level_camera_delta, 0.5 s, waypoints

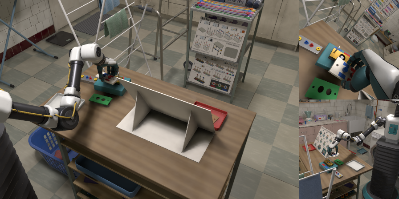R -223 860 1188, -1 100 -1, 45 1 89, 47, tips 15 15 124, 21 78 125, 4 78 126, -13 76 122, -28 75 109. Base. Camera 993, 0 65 76, 100 1 0

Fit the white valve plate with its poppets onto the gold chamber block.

R527487574501481499485t500510499i500495500m500494499r500498500l500500500 B500500500
